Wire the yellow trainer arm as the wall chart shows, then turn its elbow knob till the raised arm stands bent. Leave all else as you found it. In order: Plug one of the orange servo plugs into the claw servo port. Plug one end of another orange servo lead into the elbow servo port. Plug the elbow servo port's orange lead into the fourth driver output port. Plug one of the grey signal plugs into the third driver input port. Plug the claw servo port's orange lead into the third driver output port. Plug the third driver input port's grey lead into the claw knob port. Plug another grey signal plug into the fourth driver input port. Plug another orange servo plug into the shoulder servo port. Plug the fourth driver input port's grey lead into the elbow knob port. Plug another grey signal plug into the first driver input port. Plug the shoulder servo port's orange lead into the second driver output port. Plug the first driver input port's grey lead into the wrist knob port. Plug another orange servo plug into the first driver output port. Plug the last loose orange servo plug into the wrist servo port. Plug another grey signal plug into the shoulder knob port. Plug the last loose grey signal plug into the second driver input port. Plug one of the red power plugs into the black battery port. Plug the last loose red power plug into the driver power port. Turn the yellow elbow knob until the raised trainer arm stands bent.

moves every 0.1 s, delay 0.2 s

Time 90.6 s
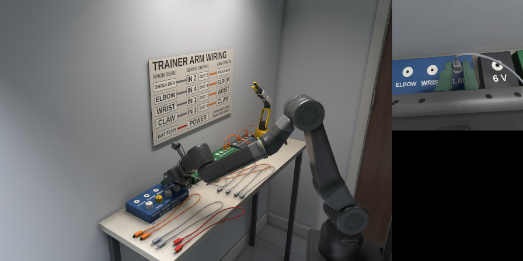C520 R471650511441568545561500580017e588571481

R514484491497503500500
R517481490494504499500
R519480491490507498500
R518482492486509498500
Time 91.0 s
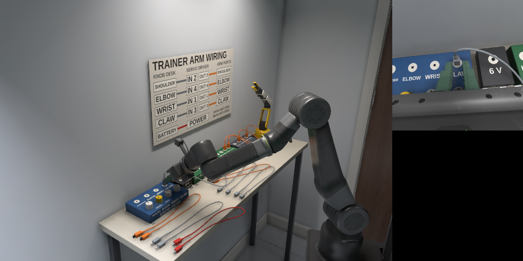C520 R476646508443569544563502578017e591569480

R517484492485510497500
R517484493485510497500
R516484494485510497500
R517484496484510497500
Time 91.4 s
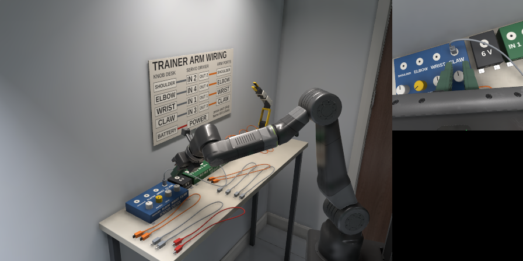C520 R483638505451579536573515567017e599566480

R518488498484510497500
R519492502485510497500
R520496506485510497500
R520498509485510497500
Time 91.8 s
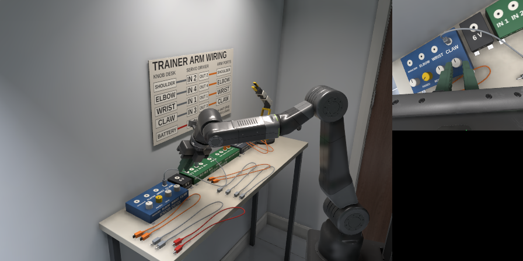C520 R490632503459588523583525550017e604564482

R521498510484510498500
R521499510484510498483
R522500510485510497500
R522500510485510497500
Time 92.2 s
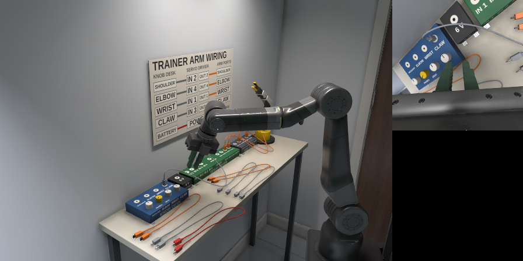C520 R498632506464593510589531533017e609563485

R521499510485510497500
R521499510485510497500
R521499510485510497500
R521500510484510497500
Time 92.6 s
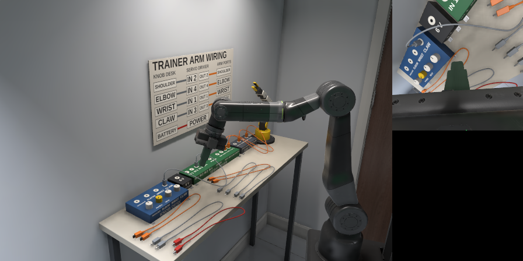C520 R507632511468594493594533511000e613562488

R520501510484510497500
R519501512485510497500
R517503514485510497500
R516505515485510497500
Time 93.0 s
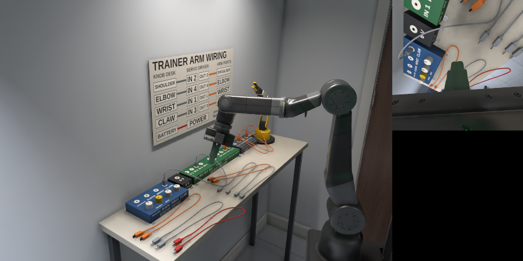C520 R516632515469592475595529489000e617561491

R515506516485509497500
R514506516485509497500
R514507516485510497500
R514507516485510497500
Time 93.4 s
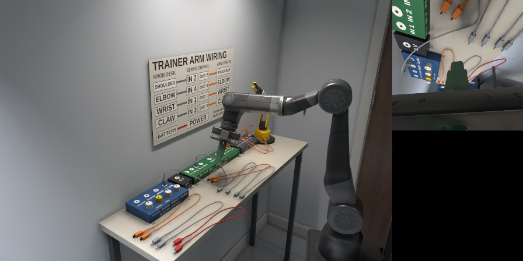C520 R523634523468585458593518467000e617561495

R513506516485510498500
R512506514487509498500
R509504510490506498500
R506502506494504499500
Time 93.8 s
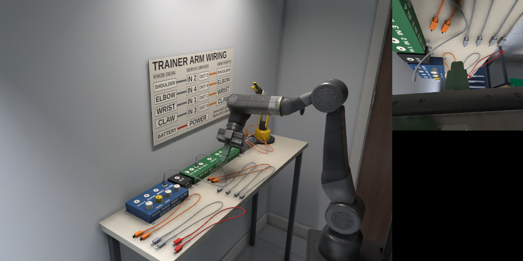C520 R528637529464576446588507452000e615562500

R503501502497502500500
R502500500
hold
hold
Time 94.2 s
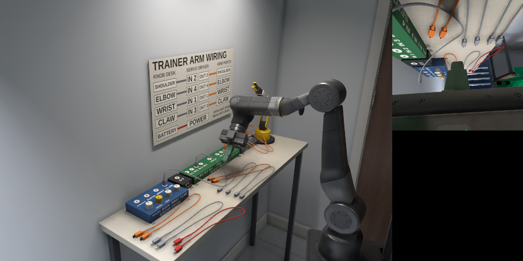C520 R531639532462571441584500446000e614563504

hold
hold
R500500499
hold
R500500499
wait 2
R500503496
R500508491500501500520
R499514485500503500500
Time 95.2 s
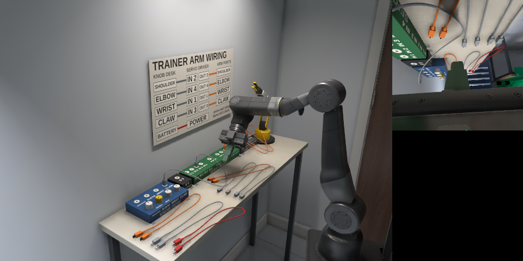C520 R531639532462571440584500446000e614563504

R499520481500504500500
R498523479500504500500
R499522479501504500500
R499516484501503500500
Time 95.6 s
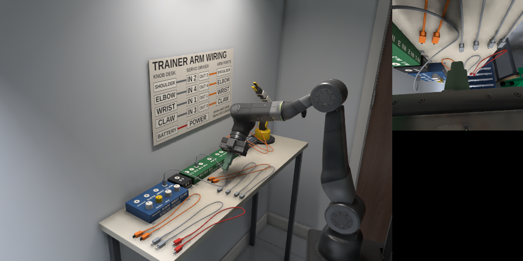C520 R530646525459570442582500443004e615563502

R500510490500502500500
R500505495
hold
hold
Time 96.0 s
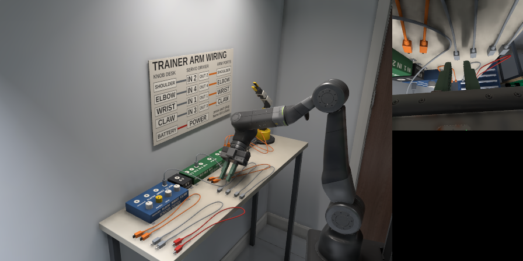C520 R530653519457571444580500439020e615562499

R501499500
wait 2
R498504497
R495508494500501500500
R492512491
R492514489
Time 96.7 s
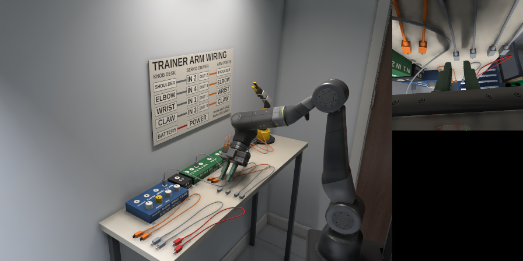C520 R529654519457571444580500439020e615562499

R493512490
R496507494
R498503497
hold
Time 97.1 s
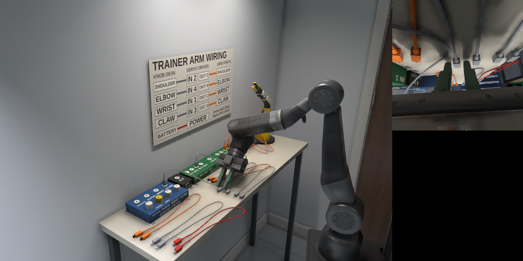C520 R526659515457571444579500439020e611563500

hold
R501499500500500500480
hold
hold
hold
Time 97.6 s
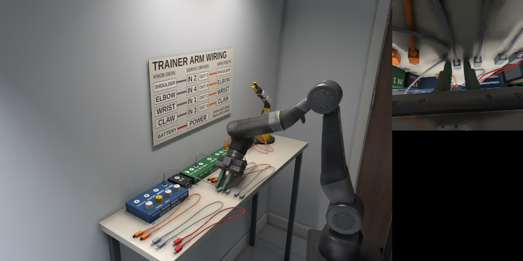C520 R525660514457571444579500439020e611563500

hold
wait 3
R501493500501499500500
R501487500503498500500
R502482501507495501500
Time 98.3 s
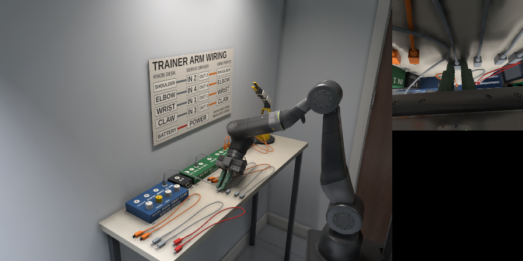C520 R525660514457571444579500439011e611563500

R503481503510493502500
R503482504513491502500
R503483504515489502500
R503484505516489502500
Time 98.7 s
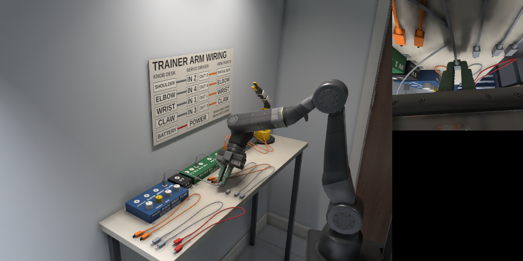C520 R526653515459575448583507444011e615562497

R503484505516489502500
R503485506516489502500
R503486506515489502500
R503487509515489502500
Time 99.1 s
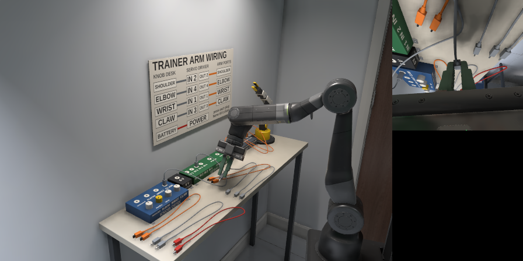C520 R527646518464585461590520462011e620560493

R502489512516489502500
R501491513516489502500
R500492514516489502500
R500492515516489502500
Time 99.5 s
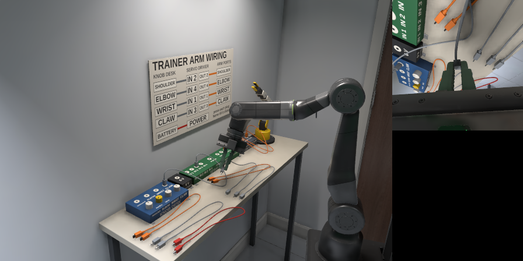C520 R528641522467591476594530484011e624560490

R500492514515489502500
R501492514515489502500
R501492515516489502500
R501491515516489502500
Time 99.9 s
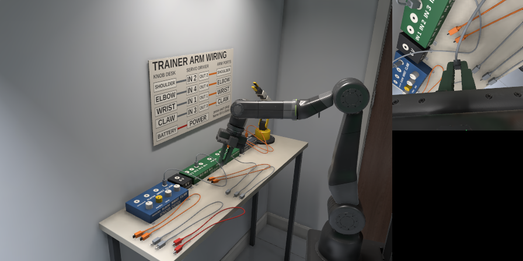C520 R528638527467594490594533505011e626559489

R500491515516489502500
R500492515516489502500
R500493514515489502500
R498495513515490502500
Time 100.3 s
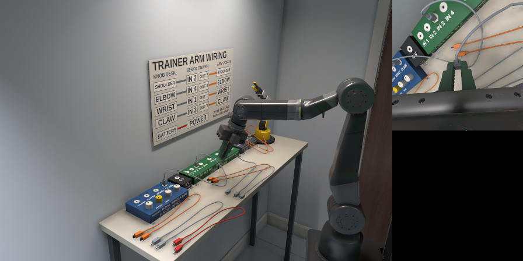C520 R528634535464593509590532531011e629559487

R496498513516490502500
R493503512516489502500
R491506510516489502500
R490508510516489502500
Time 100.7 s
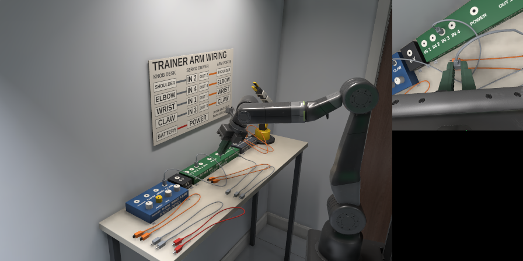C520 R527632541459588524582524552011e631559487

R490508510515489503500
R490508510515489503500
R489508511515490502500
R485512513512492502500
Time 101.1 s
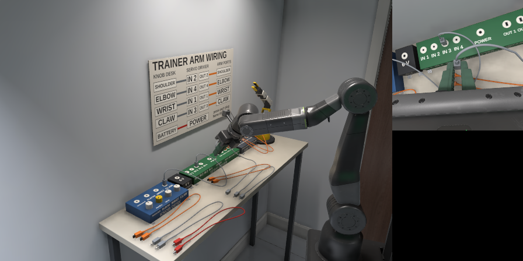C520 R523635545451580536571512569011e630559487

R481516515507494501500
R479517517504497501500
R479514517
R483510513
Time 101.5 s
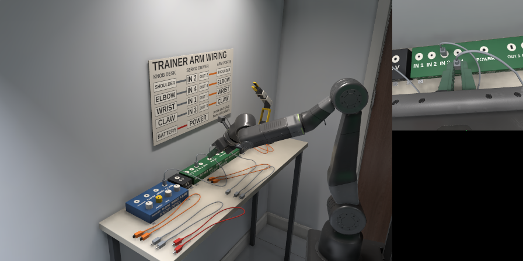C520 R516640551445572542561501579011e623560489

R489504509
R495501504
hold
hold
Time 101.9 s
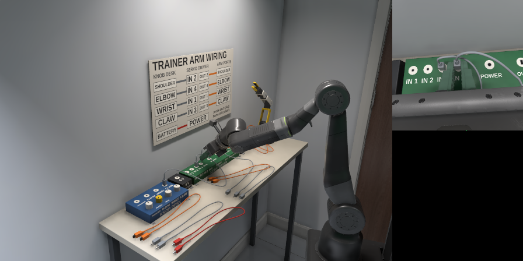C520 R508645557444571543561500579011e613562493

hold
R501499500
R501500500
R500502501501500501500
R500504501
R500504500
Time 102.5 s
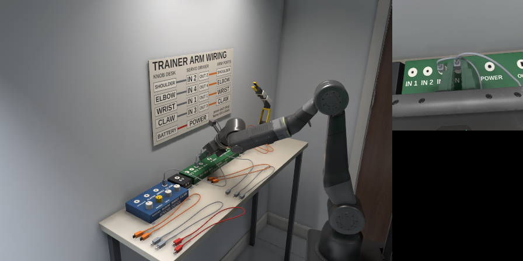C520 R508645557444571543561500579011e612562493

R501505499
R501508499
R501510500
R501511500500500500500
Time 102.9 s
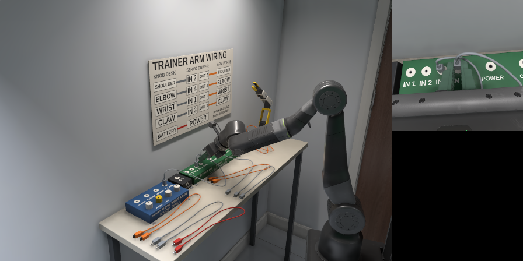C520 R508647557443570544561500579011e611562494

R501511500
hold
R501504500
R501500500
